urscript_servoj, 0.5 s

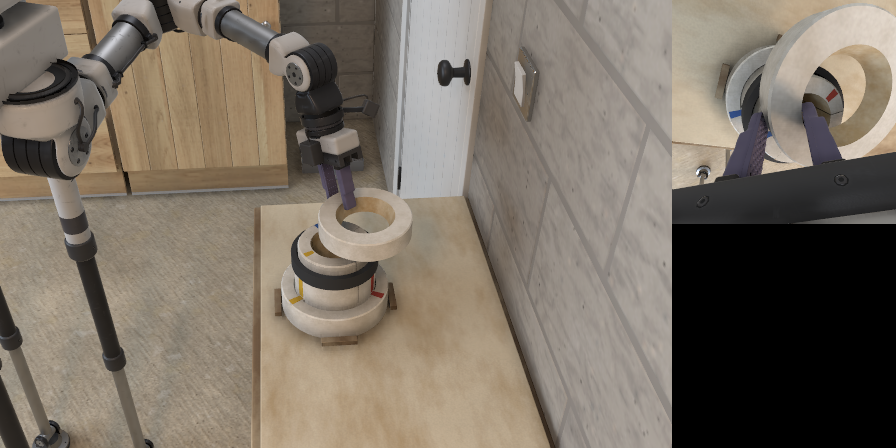R joints -93 103 86 121 75 68 -84, 653 168 199, 28 -19 -94, 78 -53 33, 34. Torso joints 658. Base. Camera 955 -824 971, -23 75 -62, 96 30 0
servoj([-1.6175, 1.7968, 1.4962, 2.1142, 1.3057, 1.1800, -1.4622])
rq_move(176)
set_torso([0.658])
set_base([0.000, 0.000, 0.0000])

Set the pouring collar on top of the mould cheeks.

servoj([-1.7324, 1.7910, 1.4879, 2.2747, 1.3252, 1.1465, -1.5072])
rq_move(255)
